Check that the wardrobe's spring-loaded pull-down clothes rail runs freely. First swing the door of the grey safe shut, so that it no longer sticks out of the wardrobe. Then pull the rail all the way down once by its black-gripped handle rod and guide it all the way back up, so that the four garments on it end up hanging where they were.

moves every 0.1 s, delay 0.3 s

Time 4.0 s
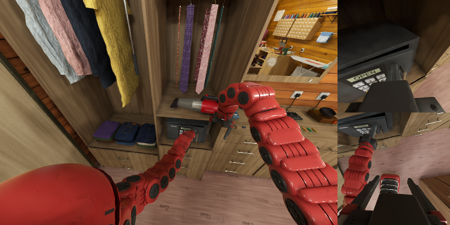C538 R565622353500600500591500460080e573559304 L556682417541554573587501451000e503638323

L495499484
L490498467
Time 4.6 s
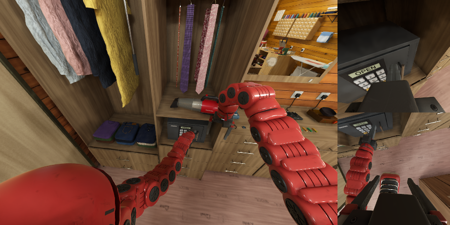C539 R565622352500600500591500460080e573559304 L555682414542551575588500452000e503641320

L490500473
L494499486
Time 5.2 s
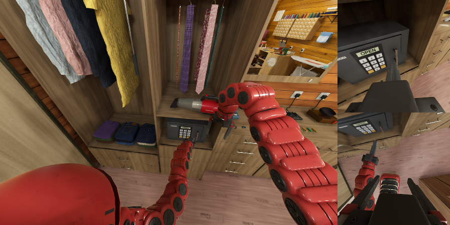C538 R565622353500600500591500460080e573559305 L549682396541550576588499452000e509647296

hold
L498497500500500500540
L493491502502500500540
L486482504503499499540
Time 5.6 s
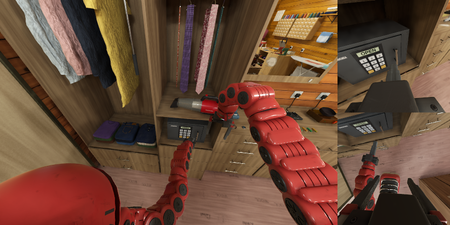C538 R565622353500600500591500460080e573559305 L549682396541550576588500452000e509647295

L477471507505499497540
L470462509507498496540
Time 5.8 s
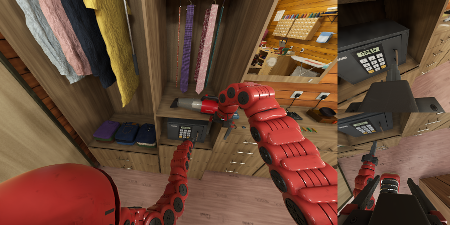C538 R565622353500600500591500460080e573559305 L549682396541550576588500452000e509647295

L463454511509498496540
L461452511509498496528
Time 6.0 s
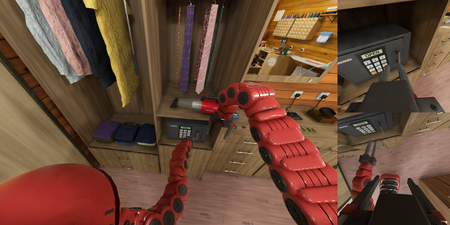C538 R565622353500600500591500460080e573559304 L546678397541548577588500453031e508646295

L460451510509499496500
L459450510509498496500e486493509
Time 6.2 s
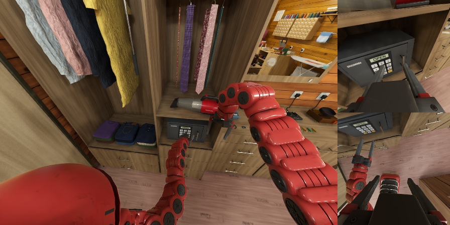C538 R565622353500600500591500460080e573559305 L540670399542543580589500454059e507646295

L460450509509498497500
L460449509509498496500
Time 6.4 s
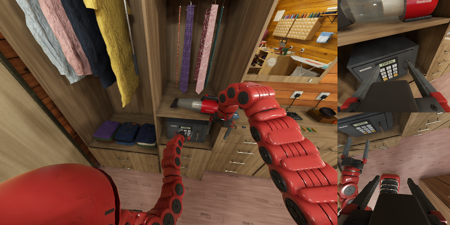C538 R565622353500600500591500460080e573559305 L532661402542537583589501455080e505645295

L460449508509499496500
L460449507509498496500
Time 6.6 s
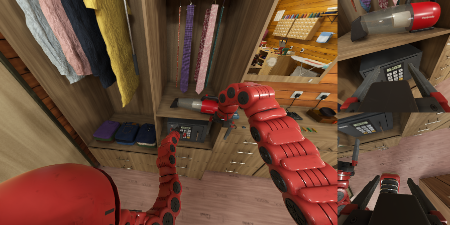C538 R565622353500600500591500460080e573559305 L525652403542532585590501456080e502644296

L461449507509498497500
L460448507509498497500e483486519
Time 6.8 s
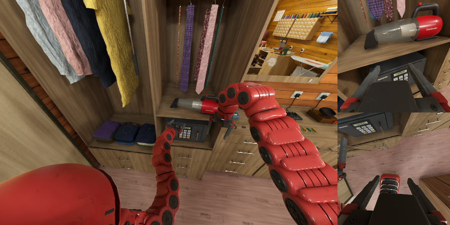C538 R565622353500600500591500460080e573559305 L517643405541526587590501457080e499643298

L461447507509498497500
L461448506508498497500
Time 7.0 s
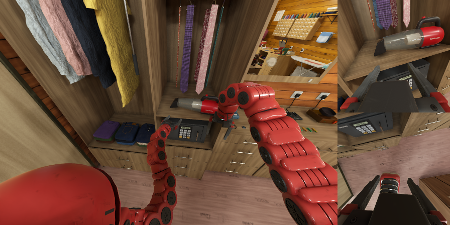C538 R565622353500600500591500460080e573559305 L510634406541520589591502458080e495641301

L461448506508498497500
L461448506508498497500
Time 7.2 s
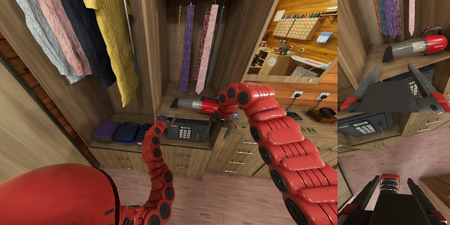C538 R565622353500600500591500460080e573559305 L502624408540514590591502459080e492639304

L462447507508498497500
L462446507508498497500
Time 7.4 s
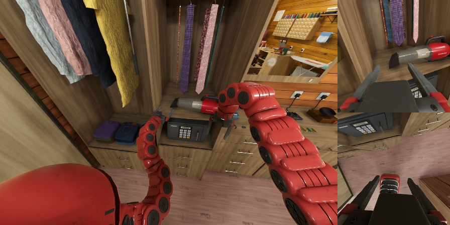C538 R565622353500600500591500460080e573559305 L495614409539509592592503461080e489635308

L463447508507498497500
L464446508507498497500e475473522
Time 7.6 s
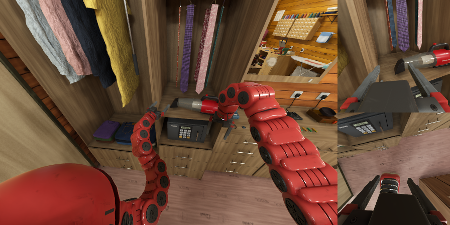C538 R565622353500600500591500460080e573559305 L488605411538503592592503462080e485632312

L464446509507498497500e474471521
L464447509506498497500
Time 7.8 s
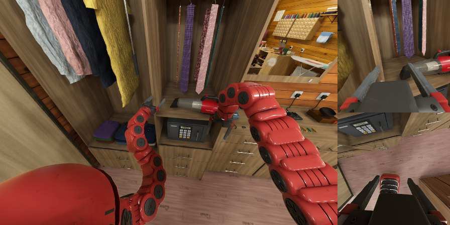C538 R565622353500600500591500460080e573559305 L481595412537498593593503463080e480628316

L465447509506498497500
L465447509506497497500
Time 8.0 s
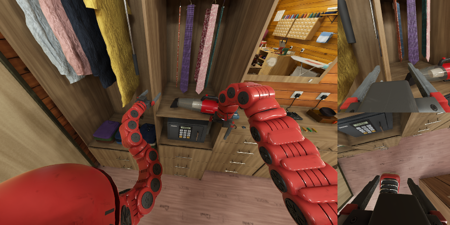C538 R565622353500600500591500460080e573559304 L474585414536494593593503465080e475623320

L466445509506497497500
L467447509506498497500e456478516
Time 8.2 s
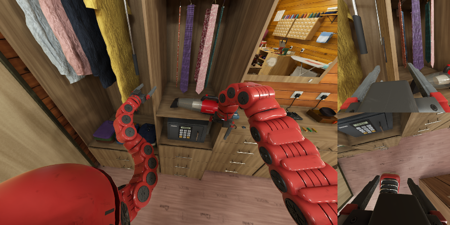C538 R565622353500600500591500460080e573559304 L467575416534490593594502466080e470617324

L467447507506498497500
L470453507505498497500
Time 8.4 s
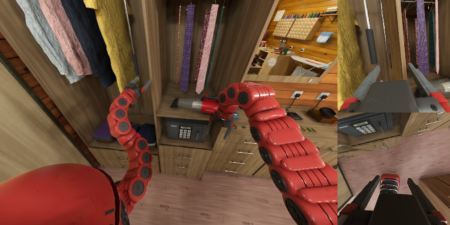C538 R565622353500600500591500460080e573559304 L461566418533485593595502467080e463612328

L476461505504498497500
L483472503503499498500
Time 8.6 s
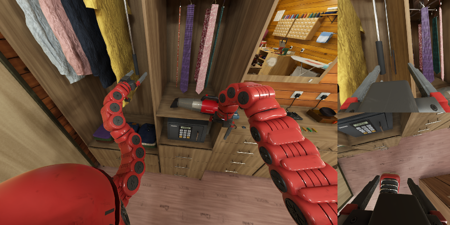C538 R565622353500600500591500460080e573559304 L455555420531482593595502469080e455607331

L490486500502499499500
hold
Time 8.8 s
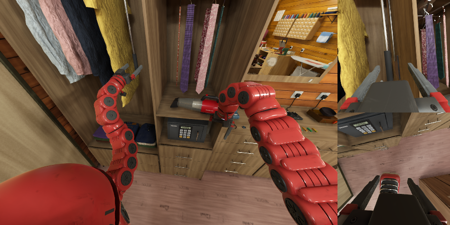C538 R565622353500600500591500460080e573559304 L449547422530478593595501470080e447602333

hold
L501498499
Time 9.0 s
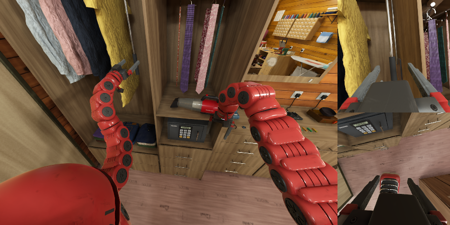C538 R565622353500600500591500460080e573559304 L447543422529477593595500470080e442599333

hold
hold
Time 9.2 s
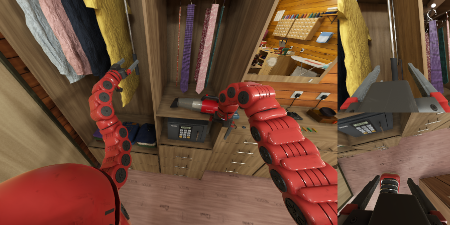C538 R565622353500600500591500460080e573559304 L446542423528476593596500471080e441598333

hold
L502497497
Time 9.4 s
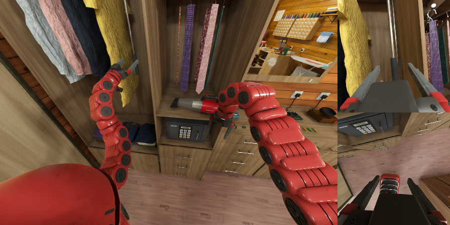C538 R565622353500600500591500460080e573559304 L446542423528476593596500471080e441598333

L502496496
hold
hold
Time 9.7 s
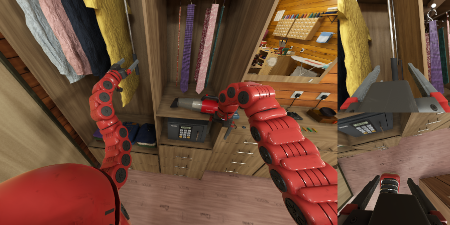C538 R565622353500600500591500460080e573559304 L446542423528476593596500471080e441598333

hold
hold
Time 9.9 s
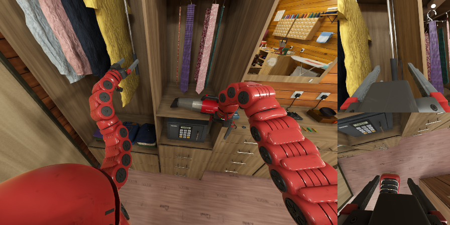C538 R565622353500600500591500460080e573559304 L446541422528476593596500471080e441598333

R500502498 L501498498
R501506498e500505501 Le498501502
R501510498e500510501 L501497498e495502502
R501514499e500515502 Le493502502
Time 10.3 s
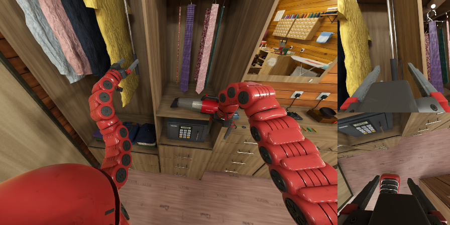C538 R565622353500600500591500460080e573559304 L446541422528476593596500471080e441598333

R500517499e499518502 Le491503502
R500519499e499520502 Le490503502
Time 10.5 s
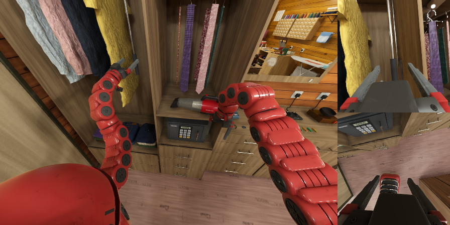C538 R565622353500600500591500460080e573559304 L446541422528476593596500471080e441598333

R500521498e500522501 Le489504502
R500521498e500522501 Le489503502
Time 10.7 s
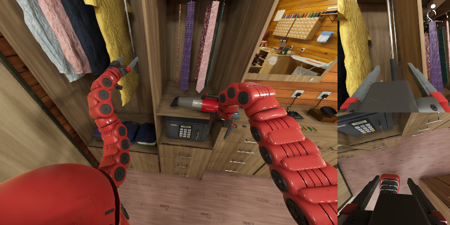C538 R565622353500600500591500460080e573559304 L446538422528476593596500471080e440595334

R500521498e500521501 L500499498e490503502
R501519498e500520502 Le491503501
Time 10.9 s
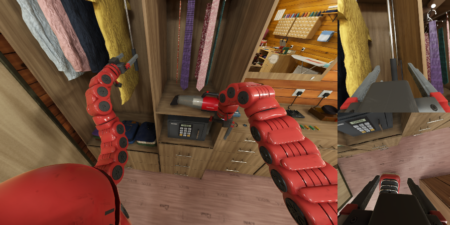C538 R565622353500600500591500460080e573559304 L446534422528476593596500471080e438591334

R501516498e500517502 Le492503501
R501513498e500513501
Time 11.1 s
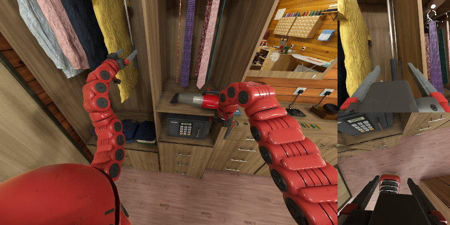C538 R565622353500600500591500460080e573560304 L446530422528476593596500471080e436589334

R501508499e500509501 L501498497e496501500
hold
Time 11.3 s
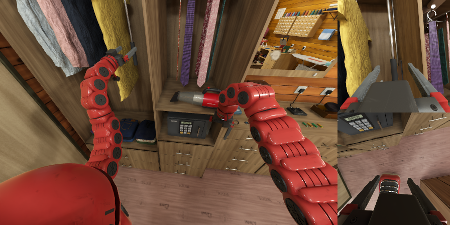C538 R565622353500600500591500460080e573559304 L446526422528476593596500471080e434585334

R500501498
hold
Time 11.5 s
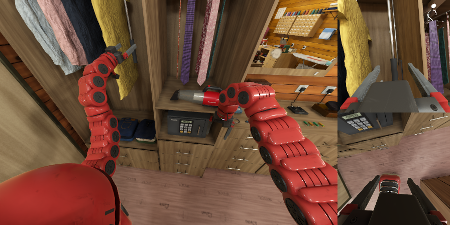C538 R565622353500600500591500460080e573559304 L446523423528476593596500471080e433582335

hold
hold
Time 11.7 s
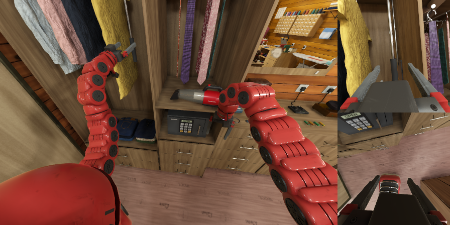C538 R565622353500600500591500460080e573559304 L446521422528476593596500471080e432581334

L503498504499500500470
L505496511498501501500
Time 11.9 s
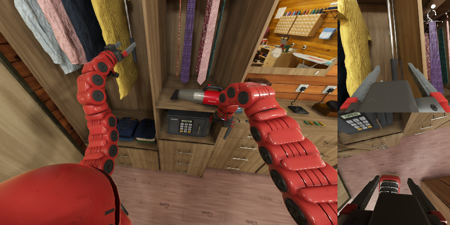C538 R565622353500600500591500460080e573559305 L446521422528476593596500471080e432581334

L508495520496501501500
L509495525495500502500
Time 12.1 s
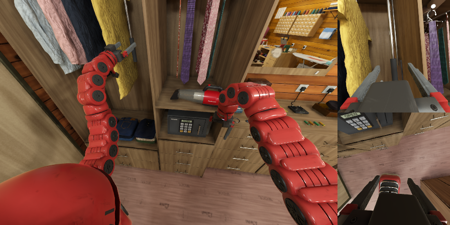C538 R565622353500600500591500460080e573559304 L446522422528476593596500471080e432581334

L509495527495500502500
L509495525496500502500
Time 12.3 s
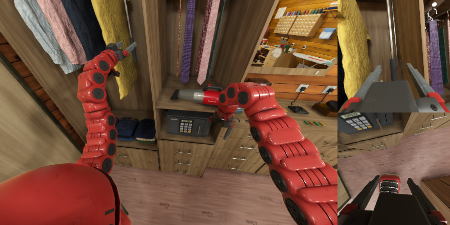C538 R565622353500600500591500460080e573559305 L447521426529478593595500470066e431579335

L507498521496500501500
L505498515
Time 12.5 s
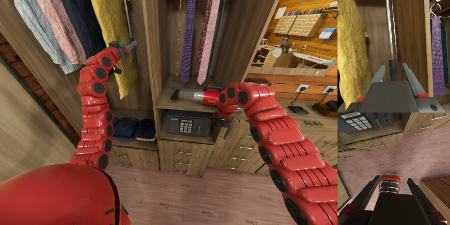C538 R565622353500600500591500460080e573559305 L448521429530481594595500470050e429574336

L503498508499499500500
hold
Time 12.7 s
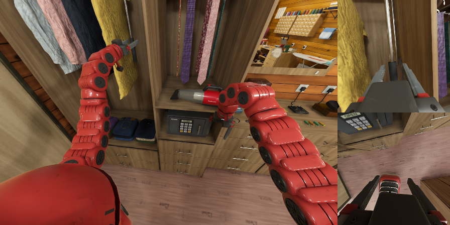C538 R565622353500600500591500460080e573559304 L450520436530484594595501470050e428569338

hold
hold
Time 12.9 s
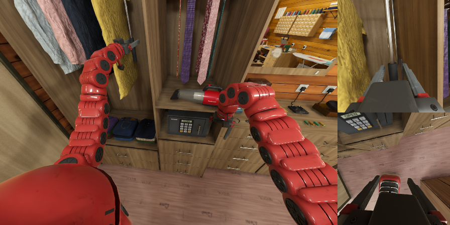C539 R565622353500600500591500460080e573559304 L451520439530486594595500470050e428566339

L500498498500500500460
L501498498500500500460
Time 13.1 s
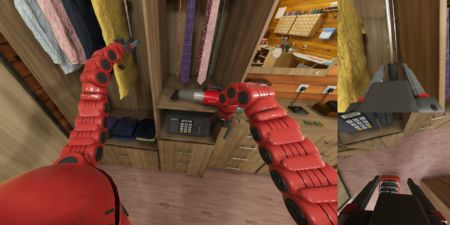C539 R565622353500600500591500460080e573559304 L451520439530486594595500470050e428565339

L501498498500500500460
L501499498500500500460
L501499498500500500471
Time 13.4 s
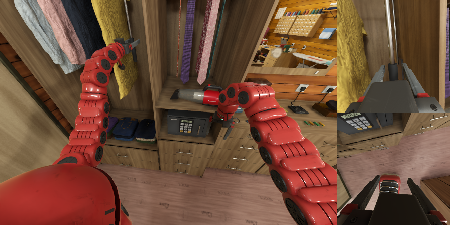C538 R565622353500600500591500460080e573559304 L451520439529486595595500470050e428565339

hold
hold
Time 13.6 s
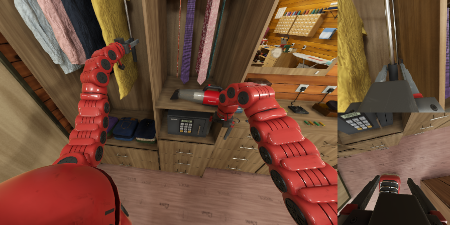C538 R565622353500600500591500460080e573559304 L451520439529486595595500470029e428565339

L502502497
L502507496500500501500
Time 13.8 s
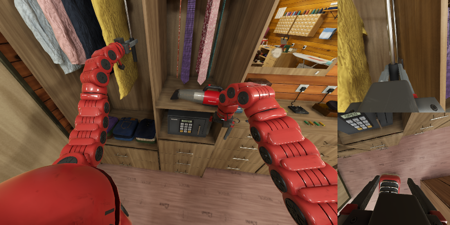C538 R565622353500600500591500460080e573559304 L451520440529486595596500470024e428565339

L502515495
L502525494500500502500
L502534494499501503500e506531497
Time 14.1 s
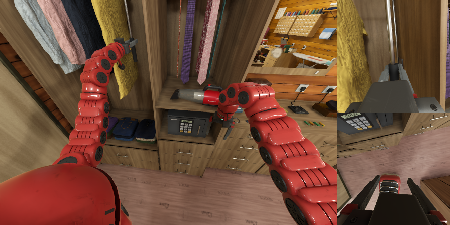C539 R565622353500600500591500460080e573559304 L451520439529486595596500471024e428565339

L502540495498501503500e507533497
L502546498498500504500e511536497
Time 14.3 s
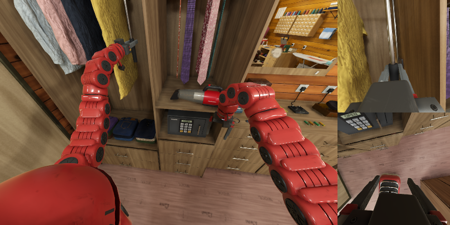C539 R565622353500600500591500460080e573559304 L451521439529484594596501471024e429567339

L503551500498500504500
L503552504498500504500
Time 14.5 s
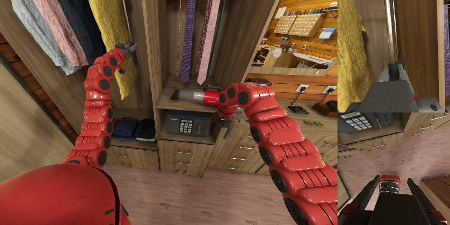C539 R565622353500600500591500460080e573559304 L451526438529484594596502471024e430573339

R501499500 L504551507498500505500
L504551511
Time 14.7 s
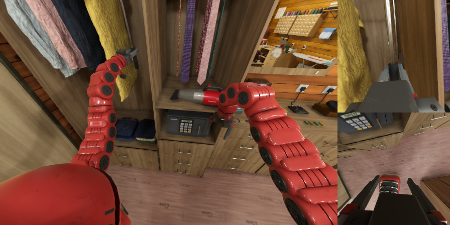C538 R565622353500600500591500460080e573559305 L450533438528484595596503472024e432580338

L504551514498500504500
L505552518497499505500
